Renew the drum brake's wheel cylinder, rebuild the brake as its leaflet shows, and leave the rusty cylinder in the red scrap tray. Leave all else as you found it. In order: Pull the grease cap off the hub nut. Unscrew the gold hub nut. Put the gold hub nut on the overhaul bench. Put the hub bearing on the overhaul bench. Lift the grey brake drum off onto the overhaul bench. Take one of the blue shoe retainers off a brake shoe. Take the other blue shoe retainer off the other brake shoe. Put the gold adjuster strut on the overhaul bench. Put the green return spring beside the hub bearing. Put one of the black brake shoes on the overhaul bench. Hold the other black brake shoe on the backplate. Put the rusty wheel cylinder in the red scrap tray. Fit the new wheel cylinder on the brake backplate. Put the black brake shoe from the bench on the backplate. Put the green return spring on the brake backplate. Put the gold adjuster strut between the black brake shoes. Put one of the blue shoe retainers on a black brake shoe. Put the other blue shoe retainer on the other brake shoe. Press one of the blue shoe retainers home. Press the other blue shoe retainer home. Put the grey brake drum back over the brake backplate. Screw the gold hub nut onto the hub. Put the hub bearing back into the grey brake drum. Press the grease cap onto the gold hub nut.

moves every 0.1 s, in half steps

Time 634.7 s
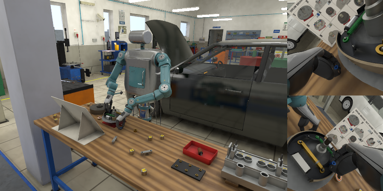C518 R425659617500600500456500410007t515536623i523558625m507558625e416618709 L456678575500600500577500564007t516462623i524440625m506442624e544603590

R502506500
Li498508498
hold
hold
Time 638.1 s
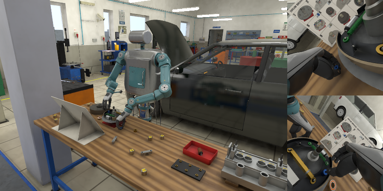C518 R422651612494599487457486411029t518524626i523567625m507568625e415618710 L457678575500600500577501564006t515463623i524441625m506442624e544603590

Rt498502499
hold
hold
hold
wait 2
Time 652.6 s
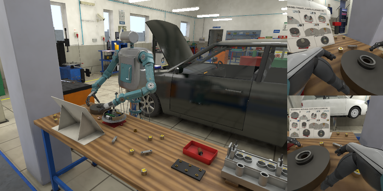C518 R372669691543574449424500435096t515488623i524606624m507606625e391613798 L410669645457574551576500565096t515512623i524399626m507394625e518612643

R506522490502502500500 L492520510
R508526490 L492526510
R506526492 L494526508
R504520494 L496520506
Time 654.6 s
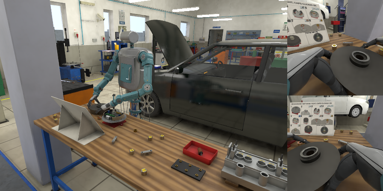C518 R378676683542576450424500435096t507480619i521611622m507606625e397619789 L403676653459576551577500563096t507520619i523387621m507393625e510618650

R521494479t529524507i506484506 L483492521t528476507i506516506
R521488479t530526507i506483506 L483486521t529474507i505518506
R521480479t531527506i506481506 L483480523t530473506i504519506
R521474477t532527506i506480506 L483474523t531472506i504521507
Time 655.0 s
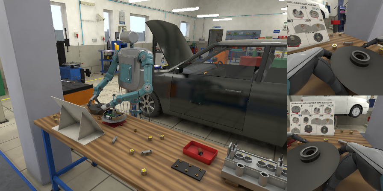C518 R378676683542576451424501435096t508482620i522611622m507606625e397619789 L404676653460576550578499563096t509518620i523387621m507394626e511618650

R519468477t533527505i506479506 L481466521t532471506i504522507
R519464477t534527505i506478506 L479462521t533470506i504524508
R519466477t534526504i506478506 L479466523t533469505i505525507
R521470477t534526504i506477506 L479470525t533468505i505525507
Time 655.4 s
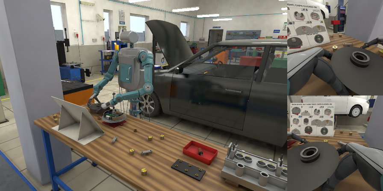C518 R378673684542577451424501435096t511483621i523610623m507606625e397619790 L404673652460577550577499563096t512519620i523389622m507394626e512617650

R523474475t534526503i506476506 Li505526507
Rt534526503 L479478527t533467505i505527507
Ri505475506 Li505528507
Rt533528503i505475506 Lt533466505i505529507
Rt533530503i505474506 Lt532466505i505530507
Rt533531504 Li505530507
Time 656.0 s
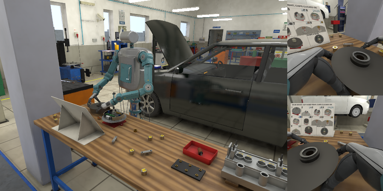C518 R377672684542577452424501435096t512482621i524608623m507606625e397619791 L404672652460577550577499563096t513520620i523390623m507394626e513617649

Rt533532504i505474506 Lt531465505i505531507
R523476475i505473506 L479474527i505532507
R521470475 L479468527t530464506
R521462475 L479462527i505531506
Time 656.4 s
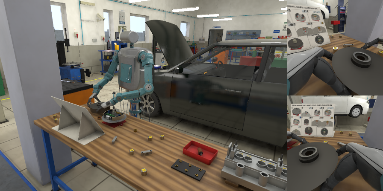C518 R377671684542577451424501435096t514481620i524606624m507606625e397619791 L404670652460577550577499563096t514523619i523393624m507394626e513617649

R521458475 L479458527
R521450475 L479450527t528463507i505531506
R521444475t531534505 L479446527
R521440475i504475505 L481442527
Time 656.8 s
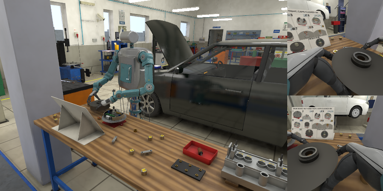C518 R377664684542577451424501435096t514480620i524606624m507606625e397618792 L404664652459577550577499564096t514523618i523394624m507394626e514617649

R523438475t530534505 L481440529t527462507i504531506
R521436477 L481438529
R523438477 L483438529
R502500502500500500500 L502500502500500500500t526462507i504532505
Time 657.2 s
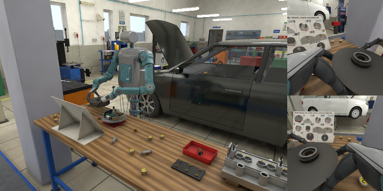C518 R377656684542577451424500435096t515480620i524605625m507606625e396618794 L404655652459576550577500564096t515523618i524394624m507394626e515616648

Rt530534505
Rt524532504
Rt512519501i501496501 Lt507486502i501501500
Rt486486499i497518497 Lt486515499i498477497
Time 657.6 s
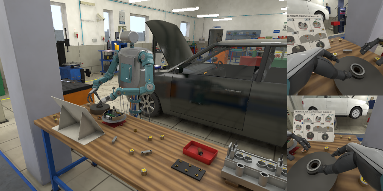C518 R378659684542577451424500435069t541512626i528586629m507606625e396618793 L404658652459577550577499564068t537489626i527419629m507394626e515616648

Rt480477498i496522495 Lt482523498i497473496
Rt481478498 Lt483519497i497481496
Rt486488498i498508498 Lt489510497i498491497
hold
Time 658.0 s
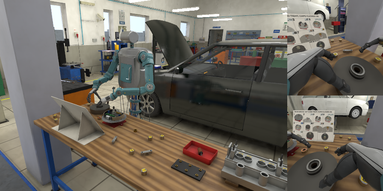C518 R377659684542577451424500435096t518488623i524606624m507606625e396618793 L404658652459577550577499564096t517510624i524397625m507394626e515616648

Ri500501500
Rt498500500 Lt499501500i500497499
hold
hold
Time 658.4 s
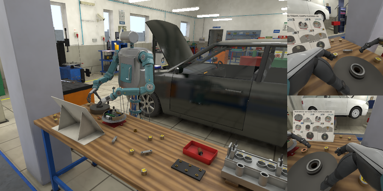C518 R377659684542577451424501435096t515488623i524606624m507606625e396618793 L404658652459577550577499564096t515512623i524397625m507394626e515616648

R487494515t500502501i500498501m500498500 L513494485t500497501i500501500m500502500
R477490529i500499500m500499500 L523490471t500498501i500501500m500501500
R481494523t500506502i500497501m500497501 L519492477t500494502i500502501m500503500
R492498510t500499500i500502500m500501500 L508496490t500502499i500494498m500499500
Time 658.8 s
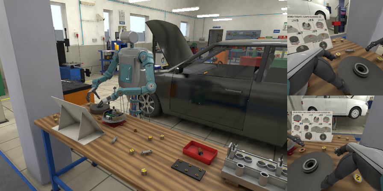C518 R374657688542577451424500435096t515491624i524604625m507604626e394616797 L407657648459577550577499564095t515508624i524400626m507396626e518614645

R489496512t500498499 L509494488t500503499
R485492517 L515492483
R489492514 L513494487
R496496506
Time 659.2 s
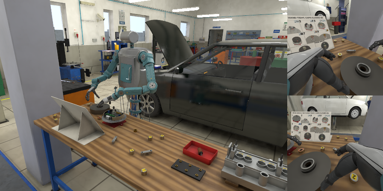C518 R372656691542577451424500435096t516488623i524604625m507606625e392614799 L410656645459577550577499564096t515512623i524394624m507394626e520612643

hold
hold
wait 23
R500518502498500500500 L502516500500500502500
R500536504496500498500 L502536500502500502500
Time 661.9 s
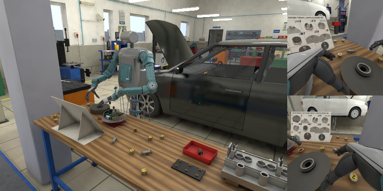C518 R372657691542576451424500435096t516488623i524604625m507606625e392614800 L410657645459576550577500564096t515512623i524394624m507394626e520612644

R500546504 L504546502504498504500
R498544504496502498500 L502544502
R498538504 L502538502
R500534502 L500532502
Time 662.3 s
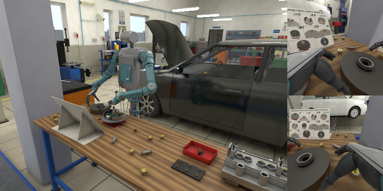C518 R372666692543574449423500436096t516488623i524604625m507606625e393615799 L410666646457575551576500564096t515512623i524394624m507394626e520614645

R504530496 L496530504
R506530492 L494530506
R506530490 L494530508
R506528490 L494528508
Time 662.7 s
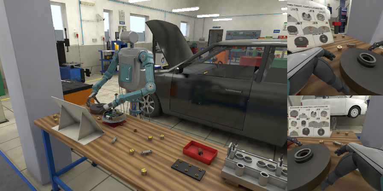C518 R373673691543574449423500436096t516488623i524604625m507606625e394616796 L409673647457575551576500564096t515512623i524394624m507394626e517615647

R506520492 L494522508
R506512494 L494514508
R511508488 L489506512500500500500
R517504481 L483502519
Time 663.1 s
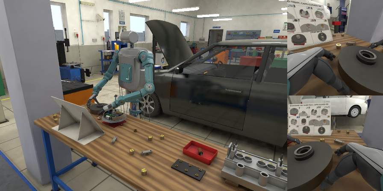C518 R374676688543574449423500436096t516488623i524604625m507606625e395617793 L407676649457575551576500564096t515512623i524394624m507394626e514616649

R521500475 L479500525
R523498473 L479500527
R523498473 L479500525
R525500473t505503502 L479500527
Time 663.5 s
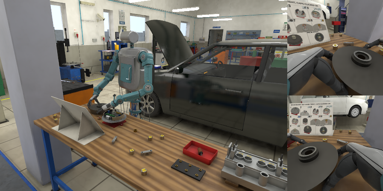C518 R377676684542575449423500436096t508483620i521608623m507606625e399620790 L404676653458575551577500564096t508517621i522391623m507394626e512619652

R523500477t509506504i503498501 L481500525t509494503i502504502
R523500479t513509505 L485500523t513491504
Rt516511505i504495502 Lt517489505i504508503
Rt518513506i504493503 Lt519487506i504509503
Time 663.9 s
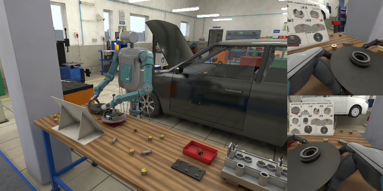C518 R378676683542575450423500436096t504480619i520611622m507606625e399620789 L403676654458576550577500564096t504520619i521389622m507394626e511619653

Rt521515506i504491504 Lt521486507i504510504
Rt523516506i505489504 Lt523484507i505511504
R519498483496500498500t524518506i505488504 Lt525481507i505512504
Rt525519507i506487505 Lt526480507i505513504
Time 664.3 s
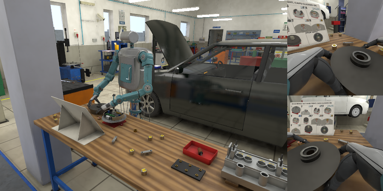C518 R378677684542576450424500435096t506481619i521612622m507606625e399620789 L403676654458576550577500564096t506519619i523389622m507394626e511619653

R519498481t527520506i506485505 Lt527479507i504514505
Rt527521506i506484506 Lt528478507i504516506
Rt528521506i506483506 Lt529476507i503517506
Rt529522506i505482506 Lt529475506i503519506
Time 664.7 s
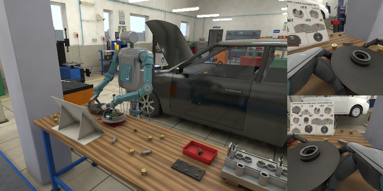C518 R378677684543576450424500435096t509481620i523612622m507606625e398620789 L403677653459576550577500563096t509518620i524388622m507394626e511619652

Rt529522505i505480506 Lt529473506i502520506
Rt529523506i504480506 Lt529472506i502521506
Rt529524505i504479506 Lt530471506i502522507
R523492477t530525505i504478506 L483492525t531470505i501523506
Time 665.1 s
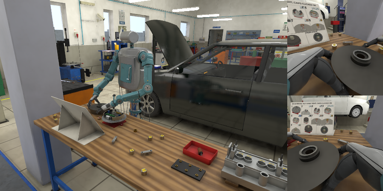C518 R378677684542576450424499435096t511480620i524610622m507606625e398620789 L404677653459576550578500563096t511518620i525389622m507394626e511619652

R523486477t530526505 L483488525t531470505i501524507
R523482479t530527505i504477506 L483482525t531470505i501524507
R523476479t531528505i504476506 L483478525t531469505
R521470477t531529505i503475507 L483472525i502524506
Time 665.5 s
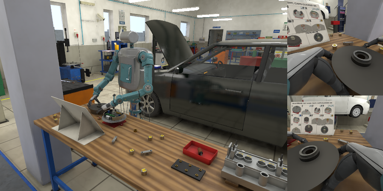C518 R378676685542576451424500435096t511481620i524610623m507606625e399620790 L404676653459576550577500563096t512519620i523393624m507394626e512619652

R519466477t532530505i503474507 L481468525t531468505
R519466477t532532505i503474506 L479466523t531467505i504523506
R519470477t533533505i504475506 L479468523t530466505
R521474477t532534505 L479472523
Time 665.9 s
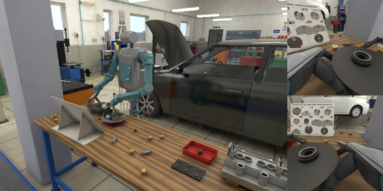C518 R377673685542576451424500435096t513480620i523604625m507606625e399620791 L405674653460577550577499563096t512520620i522395624m507394626e513619652

L477474523t531466505i505522505
R523480477t531535505i505480504 L477476525i505522505
hold
Ri505480504 Li506522505
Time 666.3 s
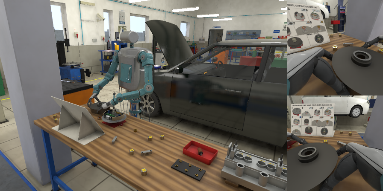C518 R377672685542576451424500435096t515480620i523603625m507606625e399619791 L405673653460577550578499563096t513519620i522395624m507394626e513619652

Ri505481504
Rt530534505i506482504 L477478525
Rt529534505
Ri506483504 Li506522505
R523478475 L477474525
R521474475t528534505 L479470525
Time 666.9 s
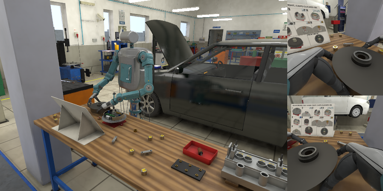C518 R377672685542576451424500435096t515482621i523605625m507606625e399620792 L405672652460577550577499563096t513519620i523394624m507394626e513619652

R521466477i506482504 L479464525
R521462477i506482504 L479460527
R521456477 L479452525
R521452477 L479450525i506522504
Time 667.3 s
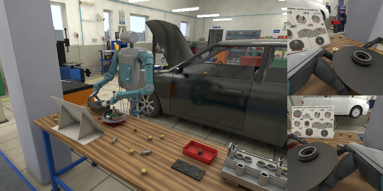C518 R377667685542576451424500435096t515482621i524605625m507606625e398619793 L405667652460577550577499564096t513518621i523395624m507394626e514618652

R521450477t527533504i506483503 L479448525
R521450477 L481448525t531467504
R523452477i506484503 L481448527i506520504
R523452477i505485503 L481450527i506518503
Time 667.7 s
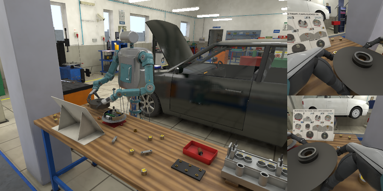C518 R377661685542576451424500435096t513483621i525605625m507606625e398619794 L405661652460577549577499564096t513518621i524397625m507394626e515618651

R521456477i505486503 L481456527t530467504i506517503
R521462477i505487503 L481460527i506516503
R523468477t530531504 L481466527i506515503
R523472477i505488502 L481470527t530468504i506514503
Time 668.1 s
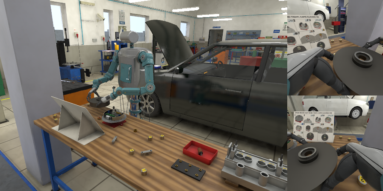C518 R377657685542576451424500435096t512483621i524605624m507606625e398619794 L405657652460577550577499564096t513518621i524397625m507394626e516618651

Rt530530504i505489502 Li507513502
Rt531530504i505490502 Li507512502
Rt531529504i505490502 Lt530469504i507511502
Rt531528504i505491502 Li507511502
Ri505491502 Lt529470504i507510502
R523476479t532527504 L481476527i507509502
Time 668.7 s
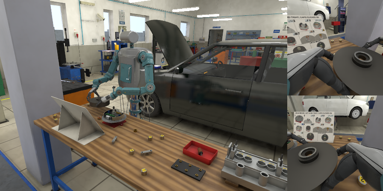C518 R377657685542576451424500435096t512484621i524606624m507606625e398618794 L404657652460577550577499564096t513517621i524395625m507394626e516617650

R523472479i506492502 L481470527i507508502
R523466479i506492502 L483464525
R523462477i506492502 L483460525t529472504i507507501
R521456477t532526503i506492502 L483454525i507507501
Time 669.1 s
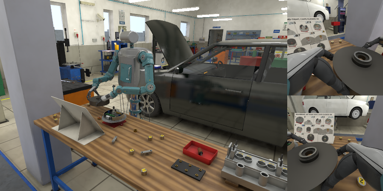C518 R377653685542576451424500435096t512484622i524607624m507606625e397618794 L405653652460577550577499564096t513516622i524394624m507394626e516617650

R521450479t532527503i506493502 L481450527t529473504i507507501
R523448479 L481446527
R523448479t533527503i506493502 L483446525t529475504i507507502e488502501
R523450479 L483448525t530475503i507507501
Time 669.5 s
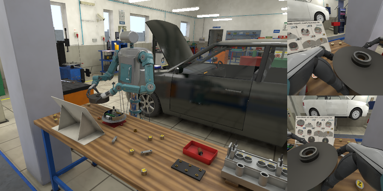C518 R377646685542576451424500435096t512486622i524608623m507606625e396617794 L404646652460577550577499564096t512515622i524393624m507394626e516616648

R523450479 L483448527i507506501
R523450481t533526503 L485448527
R523450481 L485448527
R523452481 L485450527
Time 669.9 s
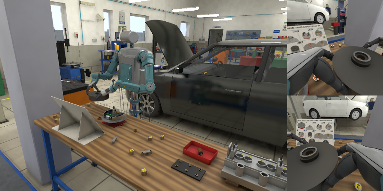C518 R377639685542576451424500435096t512486622i524609623m507606625e394617794 L404639652460577550577499564096t511513622i524392623m507394626e515615646

R523452481 L485452525t532477503i507507502
R523458481 L485456525
R523464481t533526503i505492502 L485462527t533477503
R523470481 L485468527
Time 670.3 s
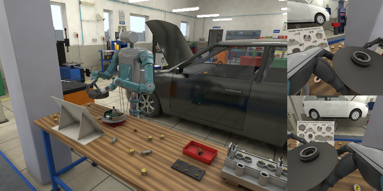C518 R377635685542576451424500435096t512486622i524609623m507606625e393616794 L404634652460577550577499564096t511513622i524392623m507394626e515614645

R523474481t532527503 L485474527
R523478481 Lt534477503i506507502
Rt533528503 Li506507502
Lt534476503i506507502
Li506507502
Rt532528502 Lt533476503i506507502 B500501501
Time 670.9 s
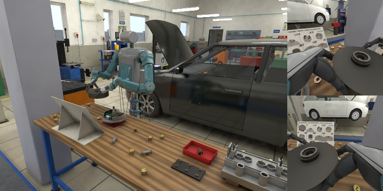C518 R377634685542576451424500435096t512487622i524609623m507606625e393616793 L404634652460577550577499564096t512513622i524392623m507394626e514614645

Rt532529502 Lt533475503i506507502 B502509505
Lt532475503i506507502 B505523513
Ri506491502 B507538521
Rt534529502 L491484516 B508547525
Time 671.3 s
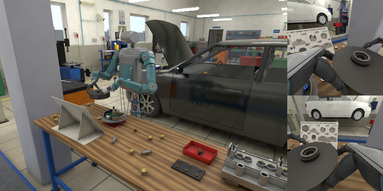C518 R383634674544576453427500432096t511488623i524610623m507606625e395616782 L412634642458577548575499566096t512512623i524391623m507394626e522614638

Ri506490503 Li506508502 B508548526
Rt534528502i506490503 Lt531475502i506508502 B507541522
Li506508502 B505528515
Rt534527502i506490503 Lt532475502 B502512507
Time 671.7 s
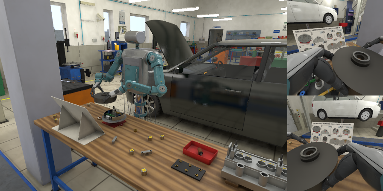C518 R399634650547577456432500427096t512488623i524610623m507606625e402616760 L429634620455577546570499571096t511512623i524391623m507394626e539614625

Rt533526502i506489503 Li506509502 B502508506
Ri506489503 Lt533475502 B506519512
Rt534525502i506489503 Lt533475502 B511535520
Rt534526502 Lt533475502 B514545525
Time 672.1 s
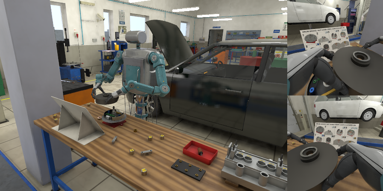C518 R404634641549576457434500425096t512487623i524609623m507606625e405616749 L436633612453577543567499574096t512512623i524391623m507394626e547614619

B514547526
Lt534475502i506509503 B512540522
Rt533525502i506489503 Li506510503 B508526515
Ri506489503 Li506510503 B503510506
